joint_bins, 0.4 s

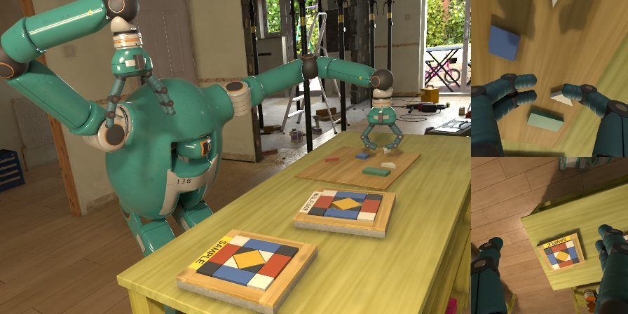R joints 27 135 40 107 141 -101 -42, 357 -257 326, 0 0 -100, 0 100 0, 126, tips 0 -75 146, 12 74 147, -12 74 147. L joints 102 106 -82 87 -74 79 29, 476 544 55, 0 -1 -100, 91 42 0, 30, tips 0 24 130, 12 -23 131, -12 -24 131. Torso joints 330. Base. Camera 1192 -651 468, -76 59 -28, 64 76 -10

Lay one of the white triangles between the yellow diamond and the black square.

128 128 128 128 128 128 128 255 128 128 128 128 128 128 128 128 128 105 141 119 91 147 113 104 62 128 128 128 128 128 128 128 128 128 128 128 128 128
